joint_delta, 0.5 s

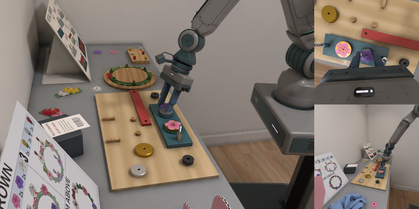R joints -11 25 -7 123 41 17 118, 538 77 68, 30 17 -94, 50 -87 0, 37. Torso joints 478. Camera 639 969 586, -7 -86 -50, -100 4 7

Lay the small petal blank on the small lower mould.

R519515522502518481479499
